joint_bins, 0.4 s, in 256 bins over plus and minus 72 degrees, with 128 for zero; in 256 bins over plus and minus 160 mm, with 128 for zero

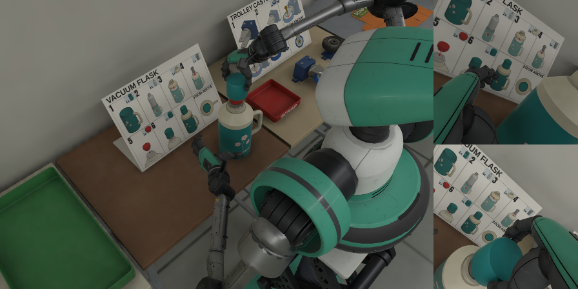R joints 125 44 -116 121 -107 66 -102, 459 -95 330, -1 -1 -100, 100 6 -1, 61, tips 16 9 124, 23 86 125, 6 85 125, -10 43 56, -22 42 51. L joints 5 40 -45 113 -22 -19 130, 431 8 134, 28 -89 -36, -95 -30 -1, 96, tips 15 32 111, 21 -125 111, 4 -125 112, -12 -126 109, -29 -119 90. Torso joints 354. Base. Camera -136 557 1130, 45 -42 -78, -70 -72 -2

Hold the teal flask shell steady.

127 127 127 128 126 128 129 123 128 128 128 128 128 128 128 128 128 128 128 128 128 128 128 131 123 125 125 127 126 127 255 128 128 128 128 128 128 128 128 128 128 128 128 128 128 128 128 128 128 128
